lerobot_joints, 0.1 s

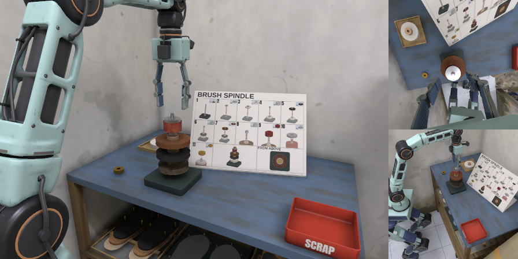R joints -25 18 1 71 0 91 0, 475 217 274, 0 0 -100, 43 -90 0, 74. Torso joints 238. Base. Camera 22 -424 443, 61 72 -31, 76 -65 0
{"j1.pos": -25.3, "j2.pos": 18.3, "j3.pos": 0.8, "j4.pos": 70.7, "j5.pos": -0.1, "j6.pos": 91.0, "j7.pos": 0.2, "grip.pos": 54, "t1.pos": 238.0, "forward.pos": 0.0, "left.pos": 0.0, "turn_left.pos": 0.0}

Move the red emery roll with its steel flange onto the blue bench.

{"j1.pos": -25.3, "j2.pos": 18.3, "j3.pos": 0.8, "j4.pos": 71.2, "j5.pos": -0.1, "j6.pos": 90.5, "j7.pos": 0.2, "grip.pos": 54, "t1.pos": 237.9, "forward.pos": 0.0, "left.pos": -0.1, "turn_left.pos": 0.0}
